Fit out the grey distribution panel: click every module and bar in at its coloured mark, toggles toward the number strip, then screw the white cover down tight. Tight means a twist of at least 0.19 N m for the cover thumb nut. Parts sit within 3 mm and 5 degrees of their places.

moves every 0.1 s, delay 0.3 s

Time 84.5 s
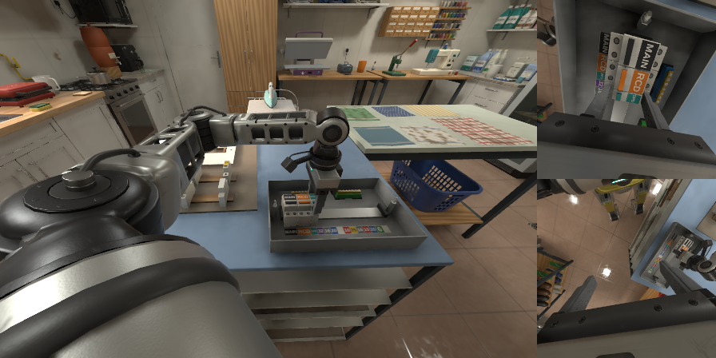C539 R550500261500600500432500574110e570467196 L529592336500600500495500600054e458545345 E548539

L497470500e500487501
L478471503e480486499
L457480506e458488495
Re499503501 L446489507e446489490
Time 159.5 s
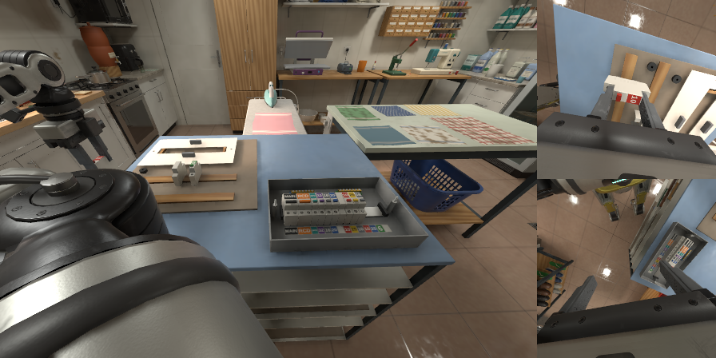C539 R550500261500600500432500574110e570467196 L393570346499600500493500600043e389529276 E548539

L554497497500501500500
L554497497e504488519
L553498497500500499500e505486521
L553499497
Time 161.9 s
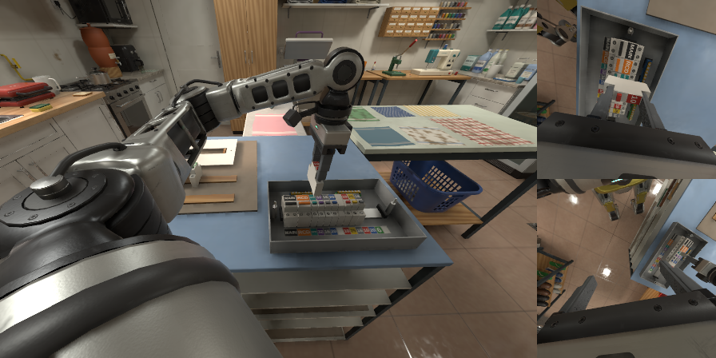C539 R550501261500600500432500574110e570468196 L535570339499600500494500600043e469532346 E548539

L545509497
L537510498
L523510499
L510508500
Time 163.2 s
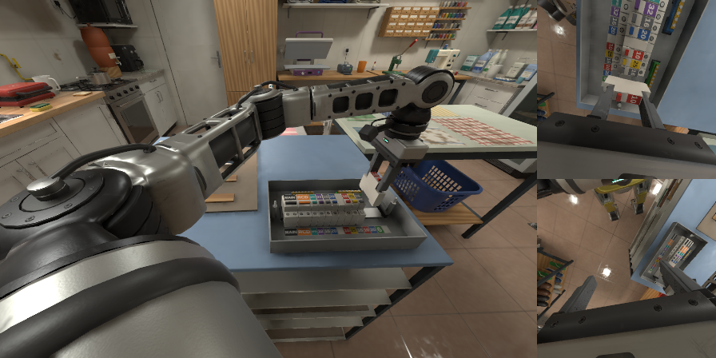C539 R550500261500600500432500574110e570467196 L566578338500600500495500600043e495535339 E548539

L499518499e499506500
L500513500e499503500
L500512500
L500512500
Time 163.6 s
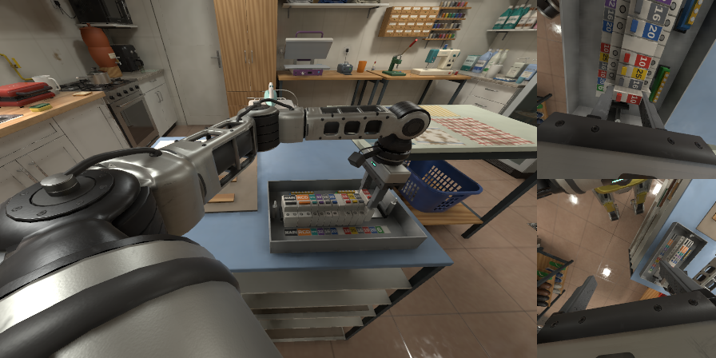C539 R550501261500600500432500574110e570468196 L566593337501600500495500600043e493541340 E548539

L500516500
L500522500
L500523501
L500521501
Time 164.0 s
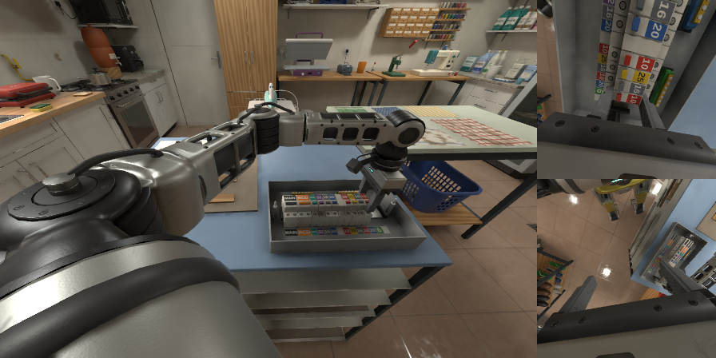C539 R550501261500600500432500574110e571468196 L566594338500600500495500600043e494542340 E548539

L500511500
L500500500
L500498500
hold
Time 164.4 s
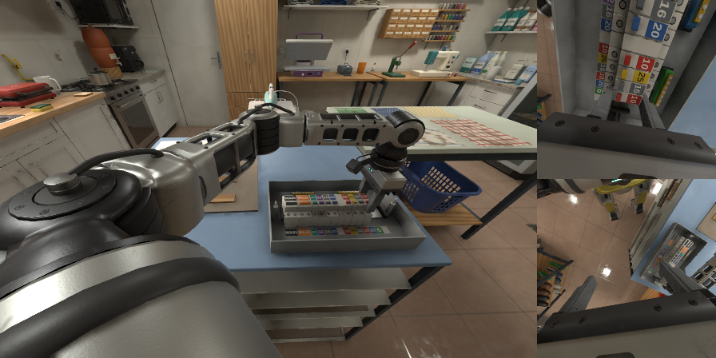C539 R550501261500600500432500574110e571468196 L566594338501600500495500600043e494542340 E548539

hold
hold
L500498500500500501511
hold
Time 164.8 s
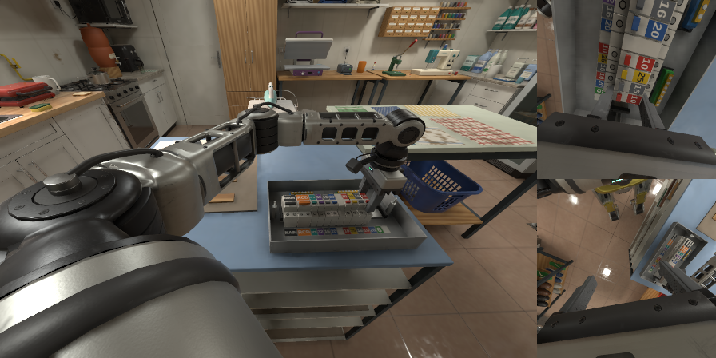C539 R550500261500600500432500574110e570467196 L565594337501600500495500600043e493542340 E548539

L500496500
L500484500
L496471500
L478473501
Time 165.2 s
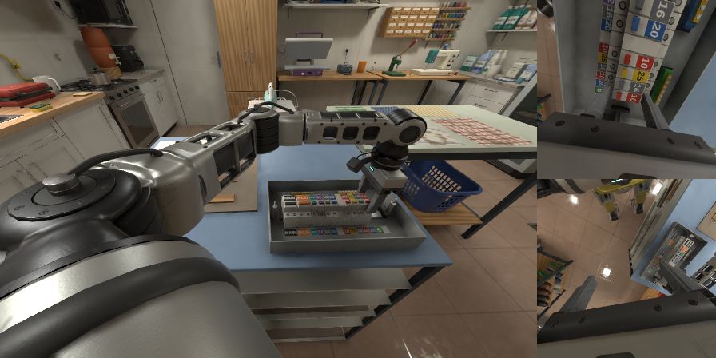C539 R550501261500600500432500574110e570467196 L566593338500600500495500600054e493541339 E548539

L458483503
L449490504e450496515
Re499500500 L448494504e449496511
L448495503
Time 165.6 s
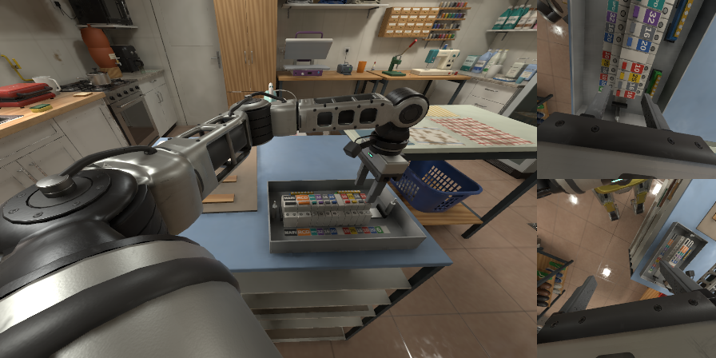C539 R550501261500600500432500574110e570467196 L556582338500600501495499600054e484538343 E548539

L447496503
L446498504
L447498504499499500503
L448498503
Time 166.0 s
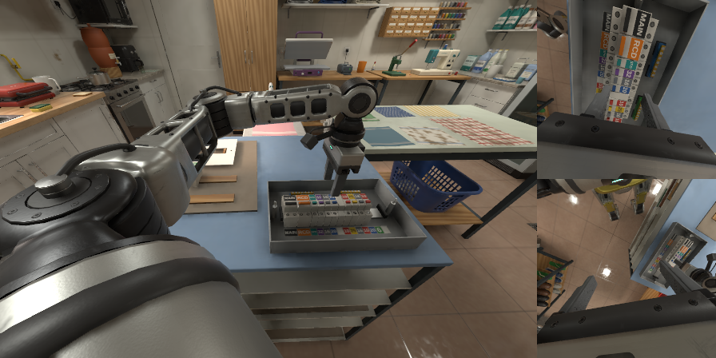C539 R550500261500600500432500574110e570467196 L530580340501600501495499600054e462536346 E548539

L448498503500500501500
L447499503
L447499504
L448499504
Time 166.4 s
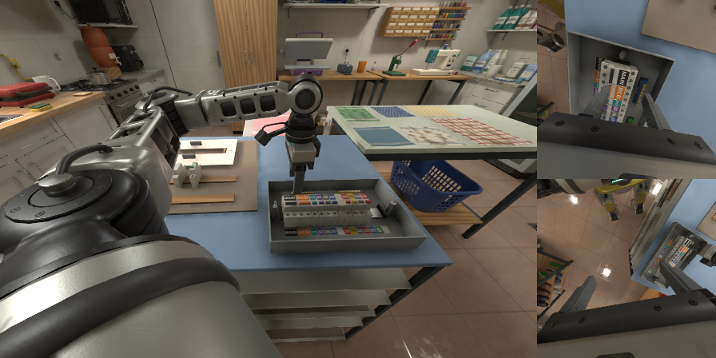C539 R550500261500600500432500574110e570467196 L507579341501600501495499600057e438536341 E548539

L448499504
L448499503
L448500503
L448500504e465498459
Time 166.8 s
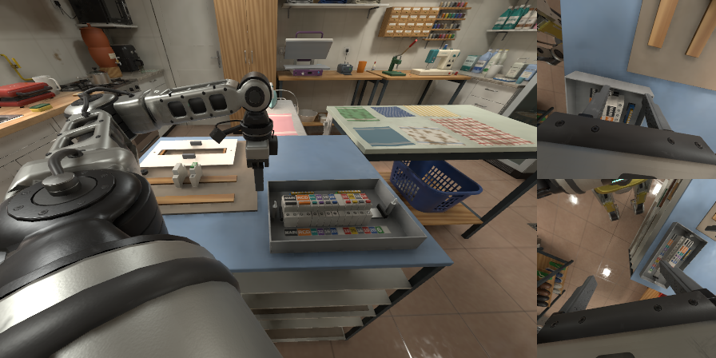C539 R550500261500600500432500574110e570467195 L486578342501600500495500600057e416534329 E548539

L448500504
L448500504
L448501504
L448501504
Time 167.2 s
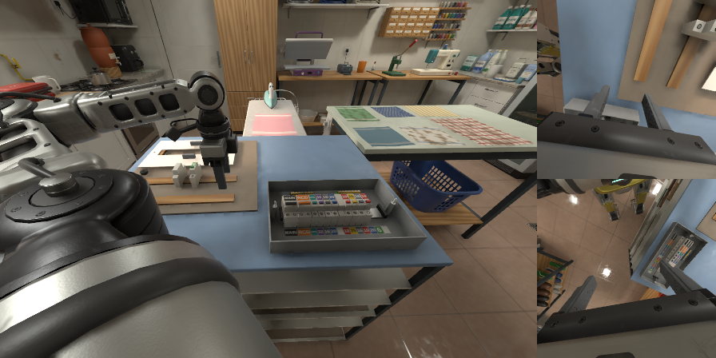C539 R550500261500600500432500574110e570467196 L463578343501600500495500600057e399532310 E548539

L448501504e487501463
L448502504e491504468
L448502503e493502470
L448503503e495501474
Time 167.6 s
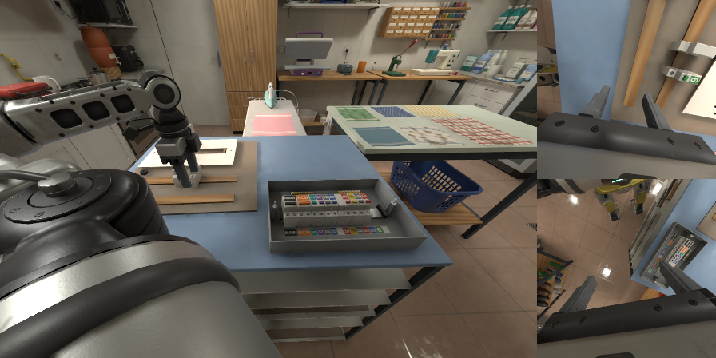C539 R550500261500600500432500574110e570467196 L440578345501600500494500600057e392531291 E548539

L448503504500499501500e497501480
L448504504
L450505504
L456507503
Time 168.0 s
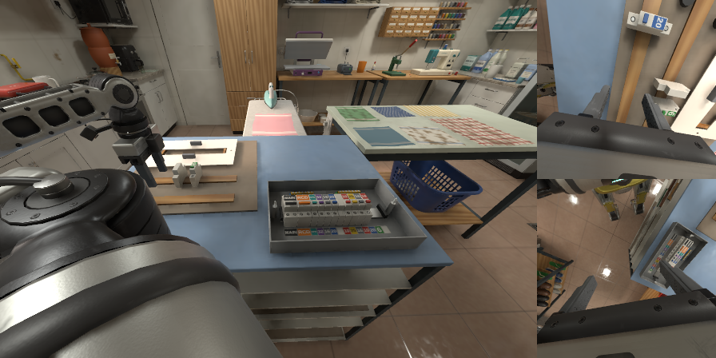C539 R550500261500600500432500574110e570467196 L416580346500600500494500600057e389532280 E548539

L464508502
L477507502
L489506501
hold
